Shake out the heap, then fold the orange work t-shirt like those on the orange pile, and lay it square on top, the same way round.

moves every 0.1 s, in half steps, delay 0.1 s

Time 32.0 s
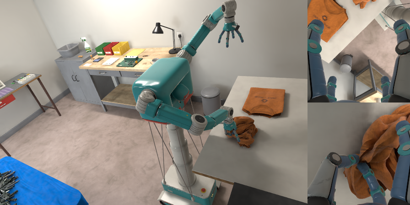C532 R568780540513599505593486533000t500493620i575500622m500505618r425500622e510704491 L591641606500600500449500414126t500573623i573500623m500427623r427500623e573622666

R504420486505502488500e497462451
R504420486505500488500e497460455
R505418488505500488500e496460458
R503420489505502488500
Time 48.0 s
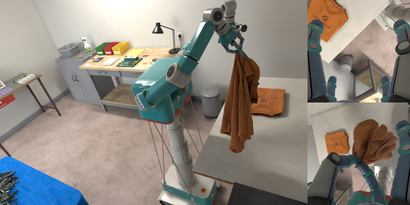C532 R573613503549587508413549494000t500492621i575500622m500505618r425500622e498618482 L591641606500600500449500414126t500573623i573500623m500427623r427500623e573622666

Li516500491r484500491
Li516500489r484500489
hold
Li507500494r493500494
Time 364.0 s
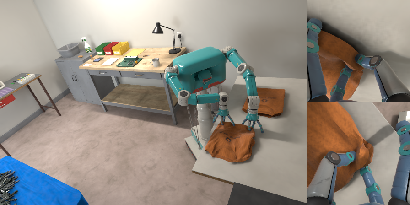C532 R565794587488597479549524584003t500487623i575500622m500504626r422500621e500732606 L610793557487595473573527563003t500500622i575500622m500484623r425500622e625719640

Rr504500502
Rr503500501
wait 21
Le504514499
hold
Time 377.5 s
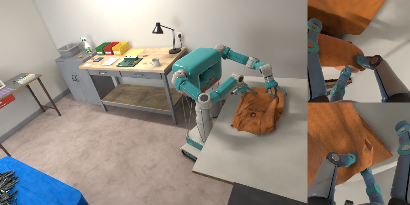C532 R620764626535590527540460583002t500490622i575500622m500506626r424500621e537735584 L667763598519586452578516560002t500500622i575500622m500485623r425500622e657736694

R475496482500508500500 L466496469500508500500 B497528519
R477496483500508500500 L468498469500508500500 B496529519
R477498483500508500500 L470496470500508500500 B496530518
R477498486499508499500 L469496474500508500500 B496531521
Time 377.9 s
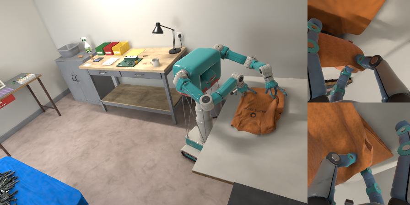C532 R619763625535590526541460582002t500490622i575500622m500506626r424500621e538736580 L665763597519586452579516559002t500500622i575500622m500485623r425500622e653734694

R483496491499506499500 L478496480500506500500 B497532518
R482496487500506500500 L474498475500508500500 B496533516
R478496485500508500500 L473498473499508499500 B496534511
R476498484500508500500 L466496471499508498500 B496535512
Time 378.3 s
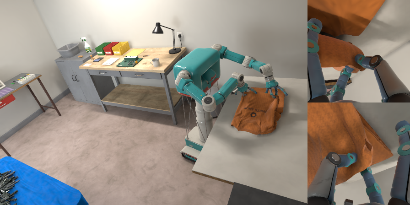C532 R620763625535590526540460582002t500490622i575500622m500506626r424500621e540736577 L666763597518586452579516559002t500500622i575500622m500485623r425500622e649732693

R484496490500506500500 L477496480500506500500 B496535512
R488498492500504500500 L481498484500506500500 B495536511
R486498493500504500500 L484496487 B495536511
R488496495500504500500 L484496490500504500500 B495536513
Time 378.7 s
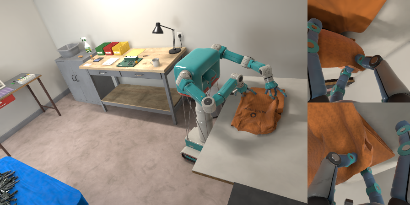C532 R619764624536590525542461582002t500490622i575500622m500506626r424500621e540736575 L664763595518586452580516558002t500500622i575500622m500485623r425500622e646731692

R493496498 L492498493 B496537509
R491498495500502500500 L487498490500502500500 B496537507
R489498493500504500500 L486496488500504500500 B495538500
R487496490500506500500 L482496483500506500500
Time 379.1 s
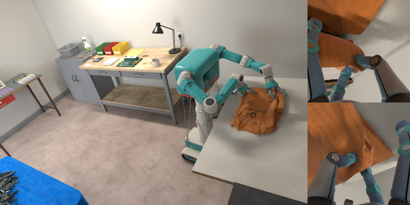C532 R620764625535590526541461582002t500490622i575500622m500506626r424500621e541736573 L665763596518586452579516559002t500500622i575500622m500485623r425500622e644730692

R489496496 L486494488
L498498501
R502498503 L505500506500498500500
hold
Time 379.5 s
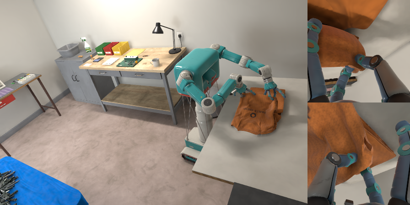C532 R618763623536590525543461581002t500490622i575500622m500506626r424500621e540736573 L663763594517586452581516557002t500500622i575500622m500485623r425500622e643729691

hold
L496496501
hold
L496496498
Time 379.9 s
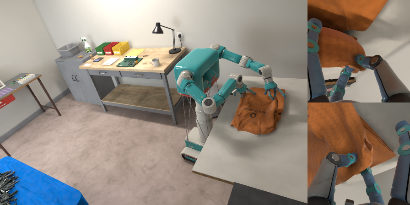C532 R618763624536590525543461581002t500490622i575500622m500506626r424500621e540736573 L663763595518586452580516558002t500500622i575500622m500485623r425500622e643729691

R497496500
hold
R498498501 B500500500
hold
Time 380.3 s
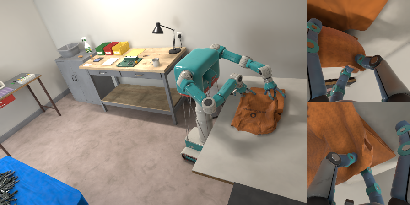C532 R618763624536590525543461581002t500490622i575500622m500506626r424500621e540736572 L663762594518586452580516558002t500500622i575500622m500485623r425500622e644729690

hold
R501496507500498500500 L503496510
L497492510
R500498500500500500500 L497498500
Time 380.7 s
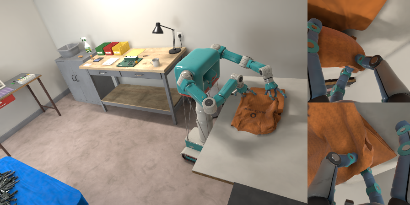C532 R618763624535590525542461582002t500490622i575500622m500506626r424500621e541736573 L664762595518586452580516558002t500500622i575500622m500485623r425500622e644729691

R499498496500502500500
R496496498 L496496498
hold
L497496500
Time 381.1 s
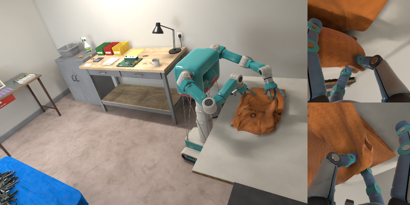C532 R618763624535590525543461581002t500490622i575500622m500506626r424500621e541736573 L663762595518586452580516558002t500500622i575500622m500485623r425500622e643729691

hold
hold
hold
hold
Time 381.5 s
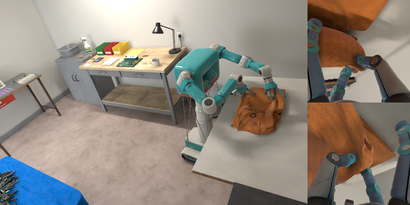C532 R618763624535590525543461581002t500490622i575500622m500506626r424500621e540736573 L663762594518586452580516558002t500500622i575500622m500485623r425500622e643729691

hold
hold
hold
R505492504 L505492504502500499500
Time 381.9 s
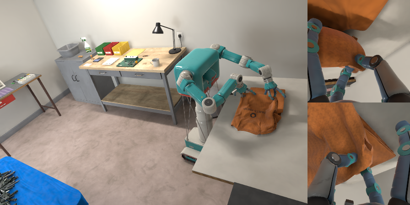C532 R618763624535590525543461581002t500490622i575500622m500506626r424500621e541736573 L663762594518586452580516558002t500500622i575500622m500485623r425500622e643729691

R512490506 L512490506
R516488508499500498500 L516488508502498499500
R517488509 L517488509503498498500
R516488511 L517486509503498498500
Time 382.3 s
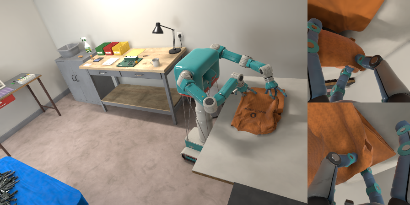C532 R621762625536590525543461581002t500490622i575500622m500506626r424500621e544735574 L666761595519586453580514559002t500500622i575500622m500485623r425500622e644727691

R516488511 L516486511503498498500
R517488512499502498500 L517488512503498498500
R517490512 L517490512503498498500
R515490513 L518490514
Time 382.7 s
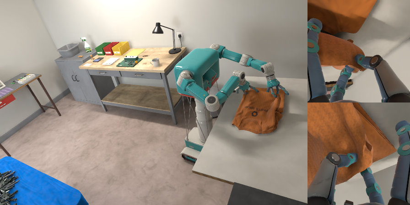C532 R625760627536590524543461581002t500490622i575500622m500506626r424500621e548734576 L670759598521587456579512560002t500500622i575500622m500485623r425500622e645725691

R517490515 L517490515503498498500
R518490517 L518490517
R518492517499500498500 L518490517503500498500
R519490518 L519490518503500498500
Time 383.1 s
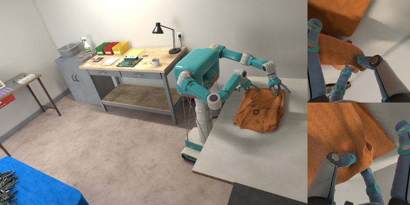C532 R629759630537590524543461581002t500490622i575500622m500506626r424500621e552733579 L674758601522588458579510561002t500500622i575500622m500485623r425500622e647724693

R520490520 L519490518504498499500
R520492520499500498500 L522490521504498499500
R522492521 L523490523503498498500
R521492524 L523492523503498498500
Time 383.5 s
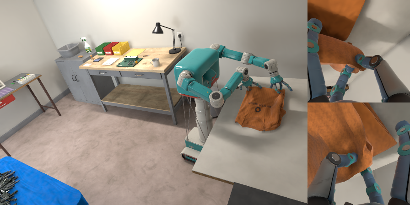C532 R634758634537590523543461582002t500490622i575500622m500506626r424500621e557731582 L679756605523589461578507562002t500500622i575500622m500485623r425500622e649723695

R522492526 L521492524504500499500
R522490526500500497500 L522492526504500499500m500539467
R521492527 L520492525503498498500
R520494525 L520494525503498498500
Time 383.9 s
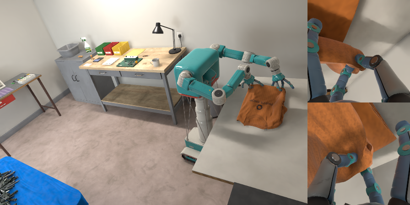C532 R639756639538590523542461582002t500490622i575500622m500506626r424500621e563730587 L684755610524590464578504563002t500500622i575500622m500485623r425500622e652723698

R518494527499500498500 L520494525504498499500
R518494527 L518494527504498499500
R515494526 L515494526
R514496527500502497500 L514498527503500500500
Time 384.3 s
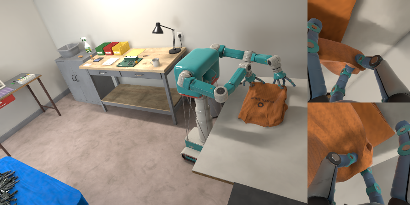C532 R643756644538590523542461582002t500490622i575500622m500506626r424500621e567729591 L688755615526591466577502564002t500500622i575500622m500485622r425500622e655723702

R514498527 L514498527504498502500
R514500527 L512498526504498502500
R512500526 L514498527504498502500
R512500529 L512502529
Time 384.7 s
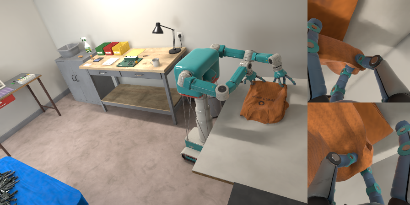C532 R646756650539589522543461582002t500490622i575500622m500506626r424500621e570728596 L691755621525592469576501565002t500500622i575500622m500485622r425500622e657724705

R512502529 L512502529504500502500
R512504529 L512502529504500502500
R510504530502498499500 L511502527504498502500
R511504527 L511504527
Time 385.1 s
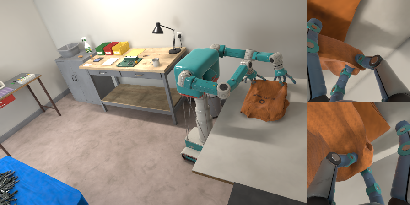C532 R649757656539589523542461582002t500490622i575500622m500506626r424500621e573728600 L694756627524593472576500565002t500500622i575500622m500485622r425500622e660725709

R510506525500500497500 L510506525504498502500
R510506525 L510506525
R510506525 L510504525504498502500
R508506524 L508506524
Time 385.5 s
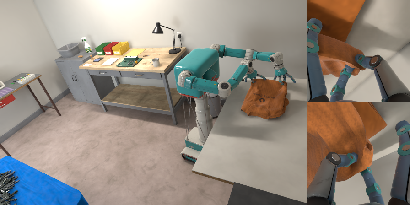C532 R652759661540589523542460582002t500490622i575500622m500506626r424500621e576729605 L697758632523594474575500566002t500500622i575500622m500485622r425500622e662726713

R506506521 L509506521502500503500
R505506519 L508506519502500503500
R506508521 L505506519
R506510521 L505510519503500500500
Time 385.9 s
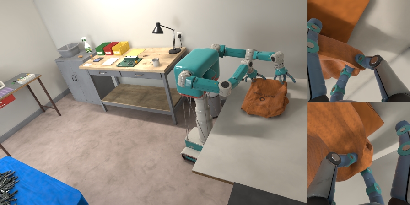C532 R654762665540589523542460582002t500490622i575500622m500506626r424500621e577730608 L699760636521595477574500567002t500500622i575500622m500485622r425500622e663727716

R505510519 L505510519
R503512518 L503512518501500502500
R503514518 L503512518502500503500
R503514518 L503514518
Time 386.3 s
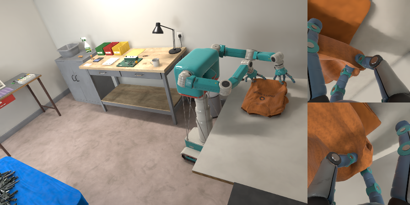C532 R655764669540589523542460581002t500490622i575500622m500506626r424500621e578730611 L700763640520595478574500567002t500500622i575500622m500485622r425500622e664729718

R502514516 L502514516
R501516514 L501516514501500502500
R500514513 L503514513
R501508507 L502508509503500500500
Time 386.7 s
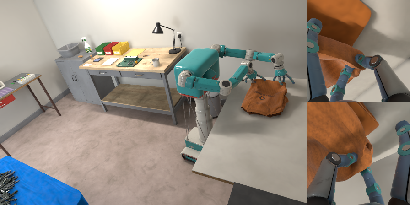C532 R656768672540589523542460582002t500490622i575500622m500506626r424500621e579732614 L701767643519596479574500567002t500500622i575500622m500485622r425500622e664731720

hold
R498498501 L497496500
hold
hold
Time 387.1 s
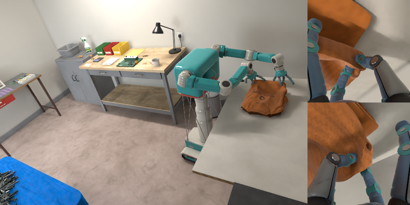C532 R656770673540589523542460582002t500490622i575500622m500506626r424500621e579733615 L701768644519596480574499567002t500501622i575500622m500485622r425500622e664731721

hold
R500496503 L503496508
R504496505 L507498512
R506498508 L509498515
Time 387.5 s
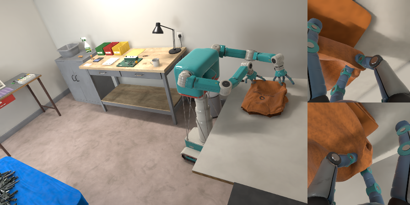C532 R656770673540589523542460582002t500490622i575500622m500506626r424500621e579733615 L702768645519596480574499567002t500501622i575500622m500485622r425500622e665731722

R505498506 L511498514
R504498505 L510496513
R505498506 L508498514
R503498508 L507498512e499510506
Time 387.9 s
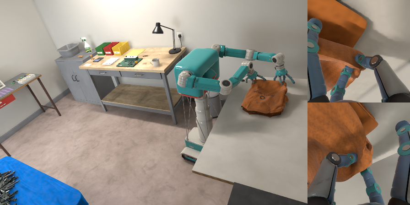C532 R658770674540589523542460582002t500490622i575500622m500506626r424500621e580732617 L704769647519596480574499567002t500501622i575500622m500485622r425500622e665731724

R503498508 L506498511e499508506
R502500506 L503500510
R503500508 L506498511
R503502508 L505500509500498500500
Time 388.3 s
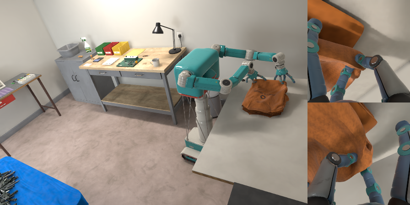C532 R659770675540589523542460581002t500490622i575500622m500506626r424500621e581732618 L705769649518596480574499567002t500501622i575500622m500485622r425500622e665732725

R502504509502500499500 L502502509498498501500
R501508507 L502506509500498503500
R501510507500500497500 L502510509
R502512509500500497500 L501512507500498500500
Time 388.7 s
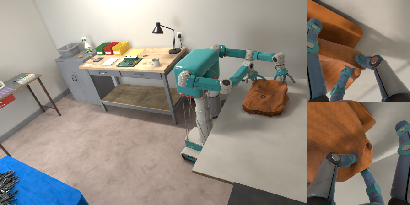C532 R659772677541588524541459581002t500490622i575500622m500506626r424500621e581733620 L706771651517596480573501568002t500501622i575500622m500485622r425500622e666733726

R500512510 L499512508500496500500
R499506506502500499500
hold
hold
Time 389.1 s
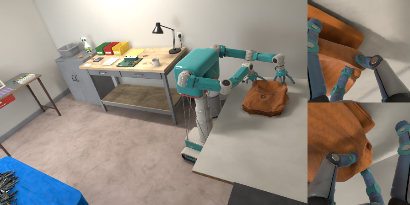C532 R660775678542588524541458581002t500490622i575500622m500506626r424500621e580735620 L706773652517596480572501569002t500501622i575500622m500485622r425500622e666735727

hold
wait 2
R497500502 L498500501
R498502504 L498502501500500503500
R498506504 L497508502
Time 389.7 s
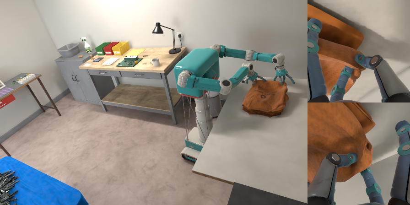C532 R660775678542587524541458581002t500490622i575500622m500506626r424500621e580735620 L706774652517597480572501569002t500501622i575500622m500485622r425500622e665735727

R498510504 L497510502500498503500
R495514504 L495516504498498504500
R495516506 L495516504
R495516506 L496518505498498504500
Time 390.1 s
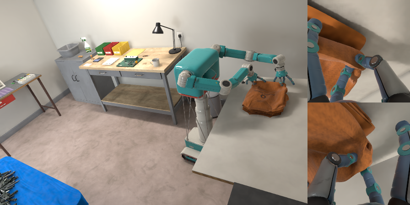C532 R659778679542588524541458581002t500490622i575500622m500506626r424500621e580737621 L706777652515597480572504570002t500500622i575500622m500485622r425500622e665737728

R496516505 L496518505
R497514502 L495516504500498503500
R495512504 L494514502500498503500
R495508504 L497510502
